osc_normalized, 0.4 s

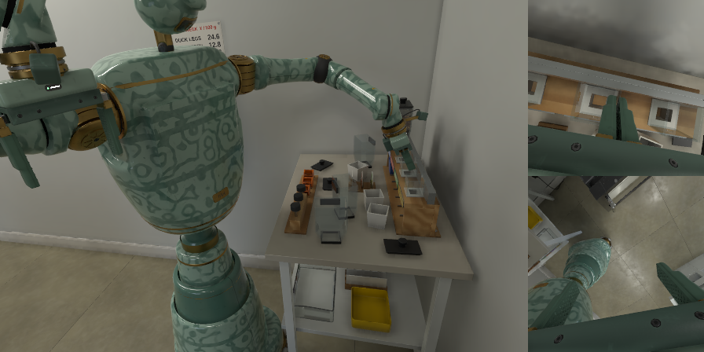R 250 -341 456, 0 0 -100, 0 -100 0, 110. L 526 463 159, 39 17 -91, 39 -92 0, 3. Base. Camera 730 -490 610, -58 68 -45, 79 61 -10

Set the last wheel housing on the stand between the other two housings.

[0.000, 0.000, 0.000, 0.000, 0.000, 0.000, -1.00, 0.003, 0.003, -0.028, 0.000, 0.000, 0.000, 1.00, 0.000, 0.000, 0.000]
